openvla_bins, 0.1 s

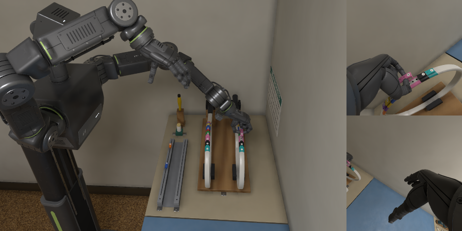R -12 -91 807, 8 83 56, 97 6 -22, 81, tips 13 -10 103, 18 89 104, 3 90 105, -11 90 102, -24 88 86. L 287 75 1284, 13 83 55, -98 3 18, 2, tips 15 -28 90, 15 -48 92, 6 -38 53, -9 -35 47, -18 -35 43. Base. Camera 1097, -8 -83 -56

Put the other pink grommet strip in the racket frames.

128 128 128 128 128 128 255 128 128 128 128 128 128 128 128 128 128 128 128 128 128 128 129 128 129 128 129 127 0 128 128 128 128 128 128 128 128 128 128 128 128 128 128 128 128 128 128
